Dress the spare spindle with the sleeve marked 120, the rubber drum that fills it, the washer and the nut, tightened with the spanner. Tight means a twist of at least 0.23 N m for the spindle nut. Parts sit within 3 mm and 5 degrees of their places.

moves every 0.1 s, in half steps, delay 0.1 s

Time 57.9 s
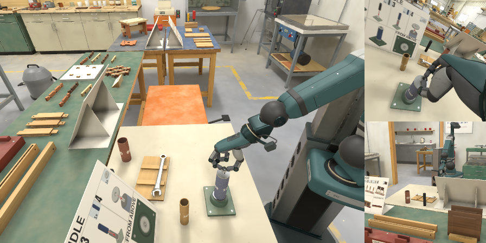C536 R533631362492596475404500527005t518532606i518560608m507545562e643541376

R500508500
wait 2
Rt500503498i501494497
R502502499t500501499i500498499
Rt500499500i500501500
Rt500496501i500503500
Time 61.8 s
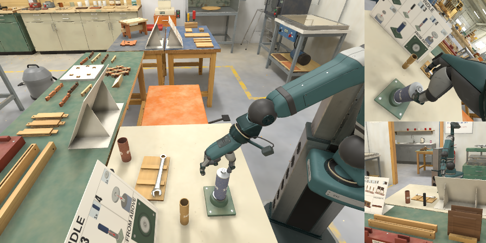C536 R526630360500600500401500490047t515504623i515589624m507544574e635542374

R485500490500498500500
R484500493t498501500
R484500496t497502500
R485500497t497503500
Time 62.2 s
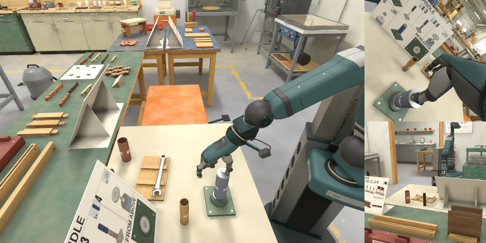C536 R523630358500600500401500489050t518502623i515589624m507544574e632542374

R485500502t497503500
R485500506t497504500
R487500510500502500500t497503500
R491500512
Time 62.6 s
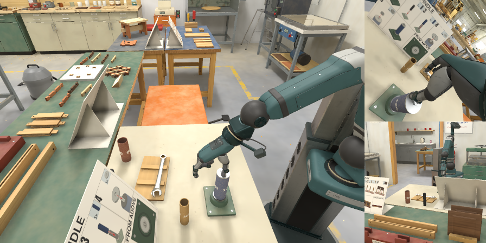C536 R521630359500600500401500490049t523503623i515589624m507544574e630543374

R494500513501502502500t492502500
R498500513t489500500
R504500511500502500500t488497500
R509502511t489494499
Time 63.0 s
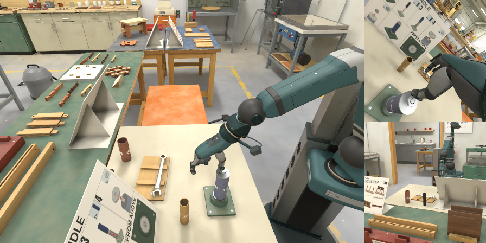C536 R519630362500600500400500492041t518510624i515589624m507544574e629543374

R510502510t491493499
R514500508500500500500t495492499
R515500505t499493499
R513500502500500500500t505498500
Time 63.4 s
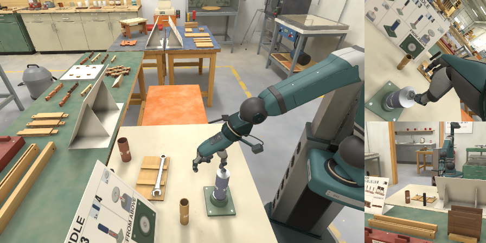C536 R522630364500600500400500493048t508504623i515589624m507544574e631543375

R512500500t506501501
R511500496
R511500491500498500500t503502501
R507500489t503502500
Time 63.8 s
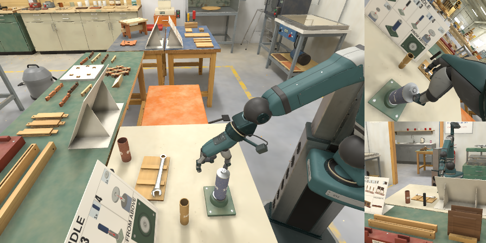C536 R524630363500600500400500493049t512503623i515589624m507544574e633542375

R504500486500496500500
R501500486
R498500485500498500500t504502500
R494498485500498500500t505503500
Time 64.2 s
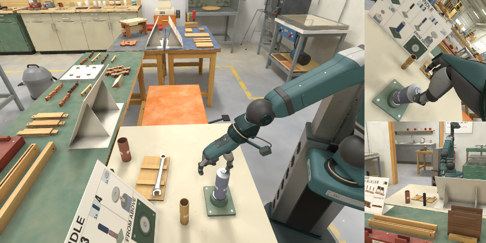C536 R525630361500600500400500490049t511503623i515589624m507544574e634542375

R489498488500498500500
R485500490t503504500
R484500493
R486500499t500504500
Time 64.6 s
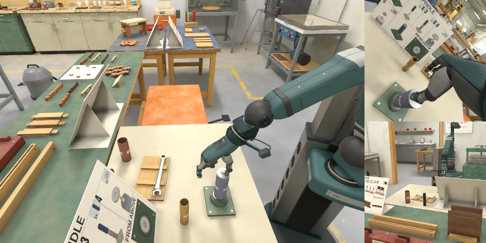C536 R523630358500600500401500489048t518503624i515589624m507544574e633542374

R485500502t500503499
R487500505t497503499
R489500509500502500500t494502499
R491500512t491501500
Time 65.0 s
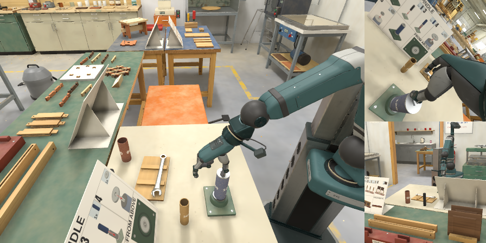C536 R521630359500600500401500490045t522506623i515589624m507544574e630543374

R494500513500502500500
R497500515500502500500t490498500
R502500515500502500500t493494500
Rt495493500
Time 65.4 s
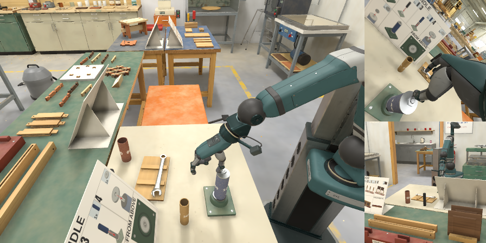C536 R519630362500600500400500492041t515510623i515589624m507544574e629543374

Rt497492500
Rt497491500
Rt498491500
Rt499491500
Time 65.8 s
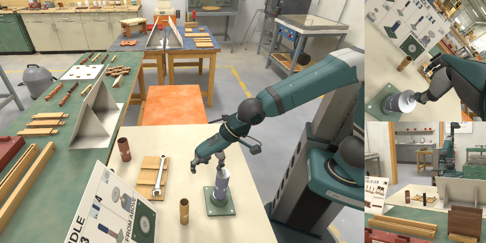C536 R519630363500600500400500492045t510507623i515589624m507544574e629543374

R505500504
R509500508500502500500
R512500509t502495499
R513500506
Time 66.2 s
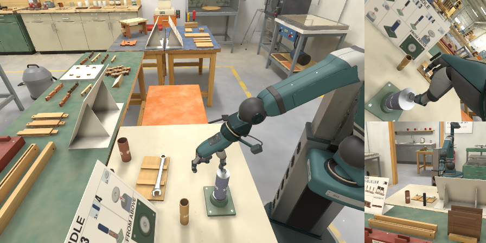C536 R521630363500600500400500493050t508502623i515589624m507544574e630543375

R512500505t502499500
R513500502t504502501
R512500497t505504501
R511500491500498500500t503504501
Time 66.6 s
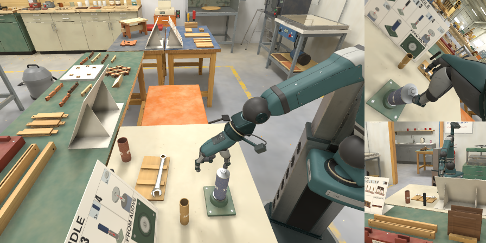C536 R523630364500600500400500493051t512501623i515589624m507544574e633542375

R507500489t500503500
R506500487500498500500t501503500
R503500485500496500500
R498500485t502503500
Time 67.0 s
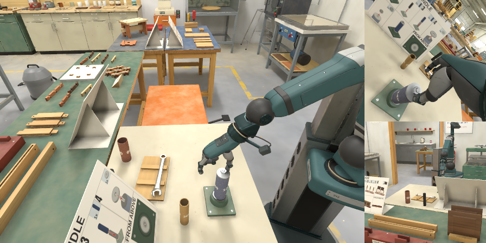C536 R525630362500600500400500491049t512503623i515589624m507544574e634542375

R493500488500498500500t502503500
R490500487500498500500t503504500
R487500489t503505499
R483500494t502506499
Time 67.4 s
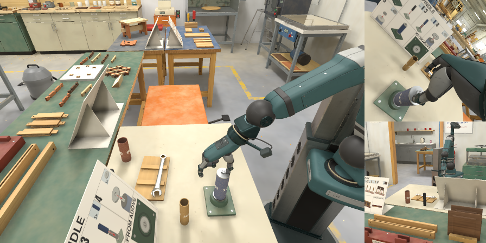C536 R525630359500600500401500489050t514502624i515589624m507544574e634542374

R482500497t499506499
R484500500t498505499
R484500505
R486500508
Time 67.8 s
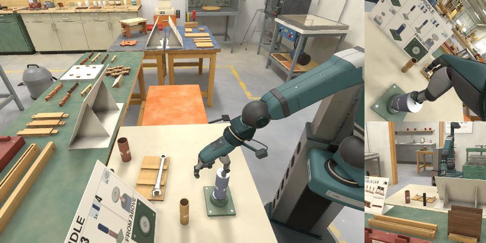C536 R521630358500600500401500489045t520507623i515589624m507544574e631543374

R491500512500502500500t495500500
R496500514t494498501
R499500514500502500500
R501500513500502500500t493494500
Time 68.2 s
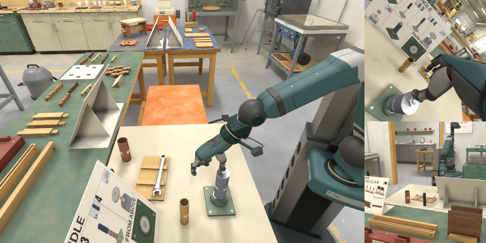C536 R520630361500600500400500491041t519510623i515589624m507544574e629543374

R505502513500502500500t494493500
R510502513500502500500t494491500
R513502511t496489500
R516500507t497489499
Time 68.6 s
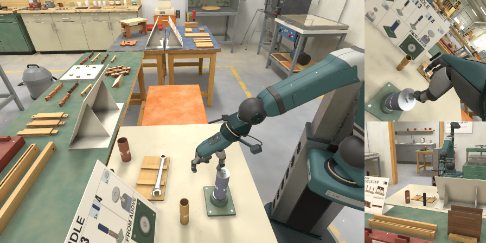C536 R520630364500600500400500493043t512508623i515589624m507544574e630543375

R515500503t499492499
R512500500
R511500496t504502501
R511500491500498500500t505504501
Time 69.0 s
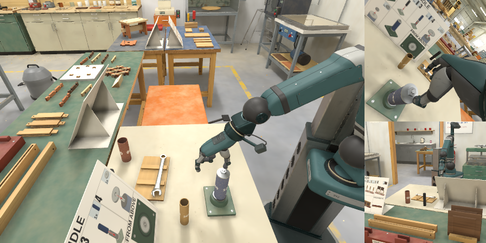C536 R523630364500600500400500493052t510499622i515589624m507544574e633542375

R508500491t505504501
R505500488500498500500t502504500
R501500486500496500500
R498500485
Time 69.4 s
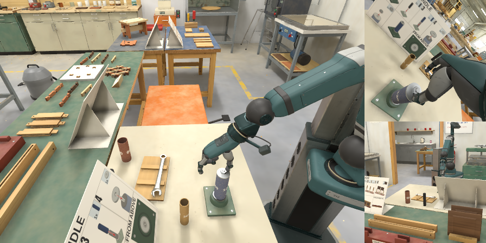C536 R525630362500600500400500491049t513502623i515589624m507544574e634542375

R494500485500498500500t501504500
R490500487500498500500
R487500489
R484500493t501506499
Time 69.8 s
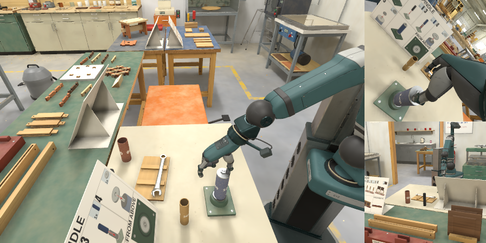C536 R525630359500600500401500489050t514502624i515589624m507544574e633542374

R482500497t499506499
R482500501t498506499
R484498505t498504499
R488500507t495503500
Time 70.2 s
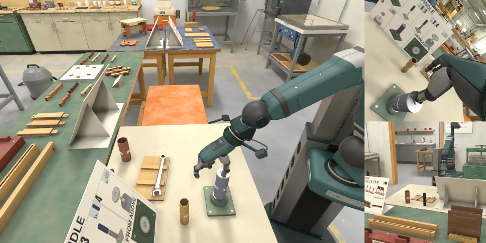C536 R521630358500600500401500490045t520506623i515589624m507544574e631543374

R493500511500502500500t494501500
R494500513t491499500
R497500515500502500500t491496500
R502500515500502500500t493494500
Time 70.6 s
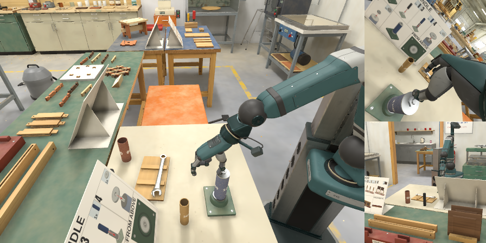C536 R519630361500600500400500491041t516511623i515589624m507544574e629543374

R505502513500502500500t496492500
R509502511500502500500t497491500
R508500507t498490500
R505500504
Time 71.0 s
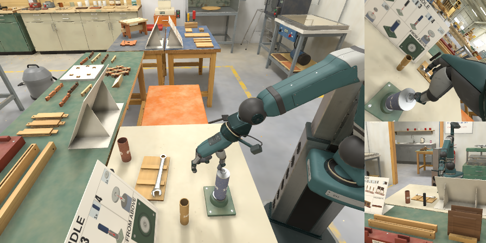C536 R520630363499600500400499493045t510506623i515589624m507544574e630543375

hold
Rt502495500
hold
R505500501t503498500
R509500504
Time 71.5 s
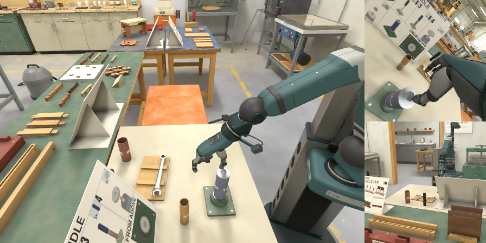C536 R521630364500600500400500493049t510502623i515589624m507544574e631543375

R514500504
R512500500t502501500
R511500496t502502500
R512500493500498500500t500503501
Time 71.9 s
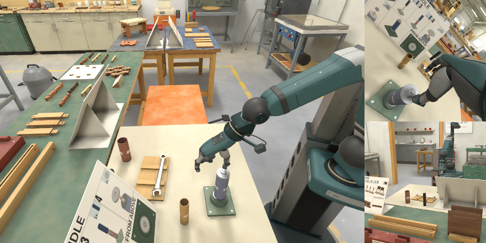C536 R523630364500600500400500493051t512501623i515589624m507544574e633542375

R508498491
R504498486500498500500t501502501
R503500485500496500500t502503500
R500500484
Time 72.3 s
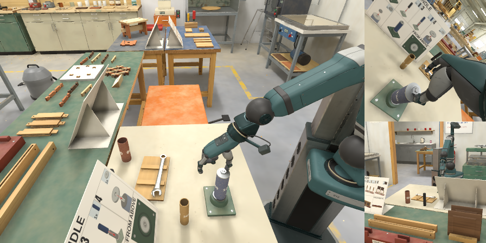C536 R525630361500600500400500491050t511502624i515589624m507544574e634542375

R495500487500498500500t503504500
R490502487500498500500t503505500
R487500489t503505499
R484500493t501507499
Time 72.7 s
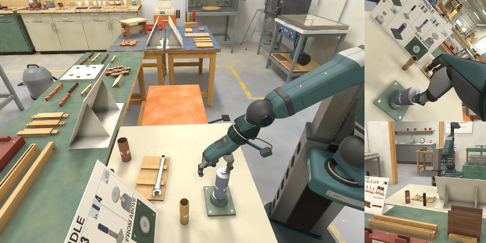C536 R525630359500600500401500489050t514501624i515589624m507544574e633542374

R483500498t498507499
R482502501
R484502505
R488502507500500500500t494502500
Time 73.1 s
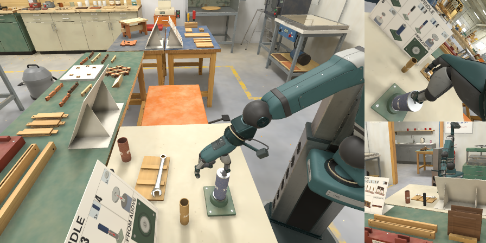C536 R521630358500600500401500490045t519507623i515589624m507544574e630543374

R493502511500502500500t494500500
R495502515t494498500
R497502515500502500500t493496500
R501502513500502500500t494494500
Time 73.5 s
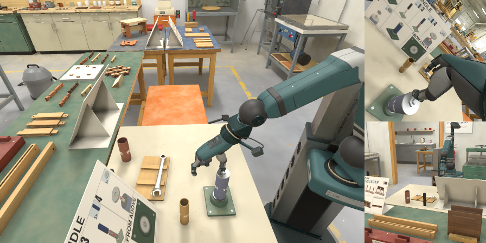C536 R520630361500600500400500491041t517510623i515589624m507544574e629543374

R505502513t495493500
R510502513500502500500t496492500
R512502509t496490500
R513500506t499492500
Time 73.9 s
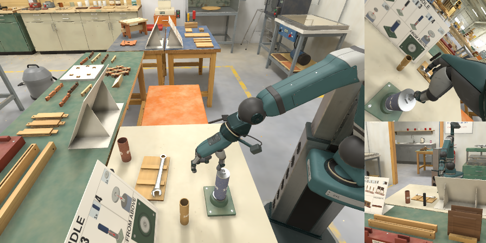C536 R520630363500600500400500493044t512508623i515589624m507544574e630543375

R514500504t503494500
R514500501t504499500
R511500496t504503500
R509500492500498500500
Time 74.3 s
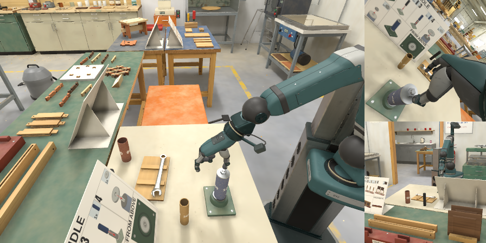C536 R524630364500600500400500493051t513501623i515589624m507544574e633542375

R507500489t502504500
R506500487500496500500
R503500485t502503500
R498500485500498500500
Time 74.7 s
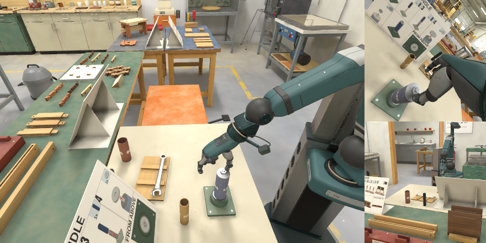C536 R525630362500600500400500491048t513503623i515589624m507544574e634542375

R494502485500498500500t503503500
R490502487500498500500
R485502490t503504500
R484502493
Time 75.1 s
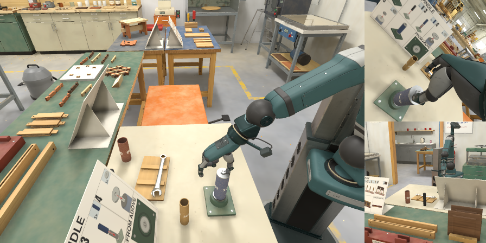C536 R524630359500600500401500489049t516503623i515589624m507544574e633542374

R485502497
R485502502t499503500
R484500505
R488500507t495502499
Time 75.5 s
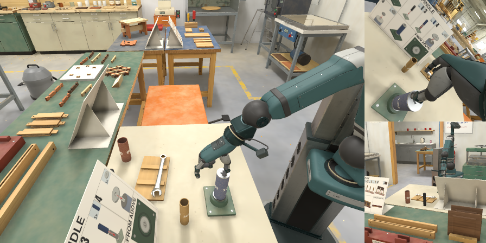C536 R521630358500600500401500490046t520505623i515589624m507544574e630543374

R490502510501502502500t493502499
R492502514t491500500
R497502515500502500500t491498500
R502502515500502500500t493496500
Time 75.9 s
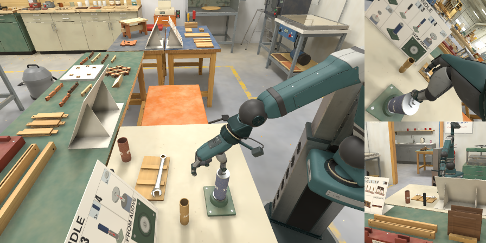C536 R520629360500600500400500491043t518509623i515589624m507544574e629543374

R507502512500502500500t495494500
R509502511500502500500t496493500
R510502510t497491500
R513502506t500493500
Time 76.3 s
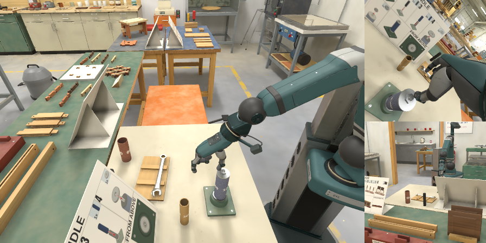C536 R520630363500600500400500493044t511508623i515589624m507544574e630543375

R514500504t504498500
R513500502t505501501
R511500496t503502501
R511500491t502502500
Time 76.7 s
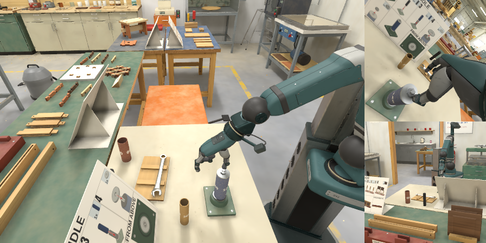C536 R523630364500600500400500493049t513502623i515589624m507544574e633542375

R507500489500498500500t502503500
R505500488500496500500
R503500485
R500500484500498500500t502503500
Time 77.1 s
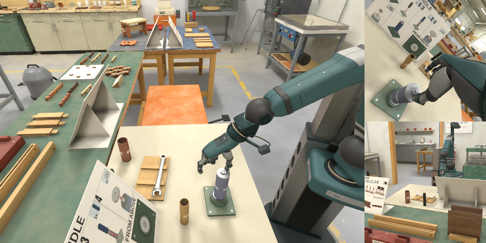C536 R525630362500600500400500491048t512503623i515589624m507544574e634542375

R494500485500498500500t503503500
R490502487500498500500
Rt503504499
hold
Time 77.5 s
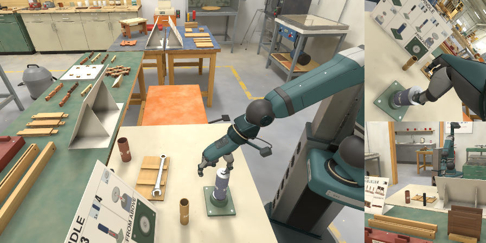C536 R525629359500600500401500489049t513503623i515589624m507544574e633542374

Rt500504499
Rt498503500
Rt496502500
R492504498t495502500
R488504495
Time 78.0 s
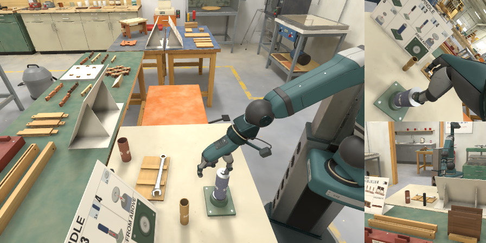C536 R524629359500600500401500489046t515505623i515589624m507544574e633542374

R485504497t496501500
R484504500
R481504504
R483504507
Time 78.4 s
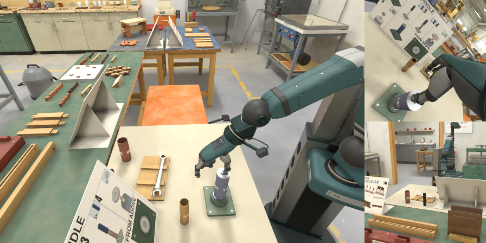C536 R522629358501600500401501490051t516500624i515589624m507544574e631543374

R485504511499502503500t495508500
R486504512t495509500
R489504513502502503500t495511500
R492504514t493512500
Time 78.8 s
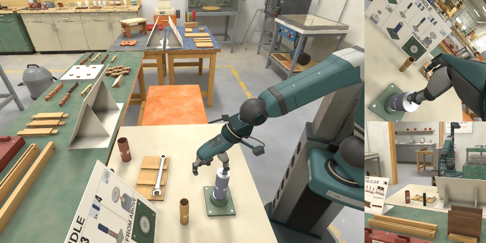C536 R521629361501600500400501492054t524497624i515589624m507544574e630543374

R496504514501500502500t491514500
R498506513501500502500t488514500
R502504511t487514500
R505504509t485514500
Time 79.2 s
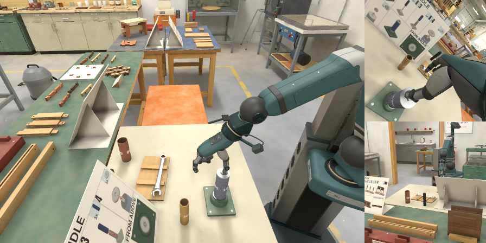C536 R521629363501600500400501494051t532500623i515589624m507544574e630543375

R507504505501498502500
R510504501t484511500
R510504497
R509504492501494502500t484506501
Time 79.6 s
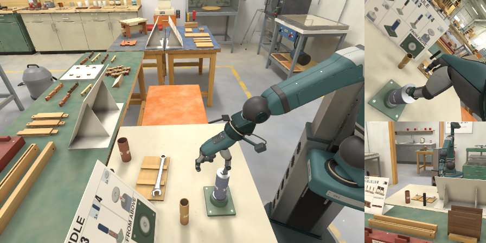C536 R524629364501600499400501495044t534508622i515589624m507544574e633542375

R507504489t485503501
R505504485501494502500t486500501
R503504485501494502500t488497501
R498504485501494502500t490495500
